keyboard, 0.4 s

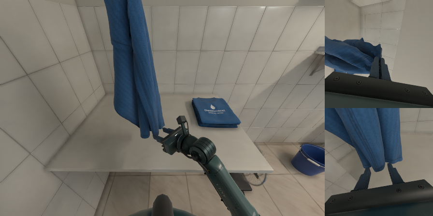R -9 393 349, -62 40 67, 73 0 68, 48. L -127 -188 408, -6 50 87, 14 -85 50, 4. Base. Head 0 36. Camera 1401, 0 59 81, 100 0 0

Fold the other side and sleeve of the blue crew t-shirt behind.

R> a9 f5 w9 q1 L> x3
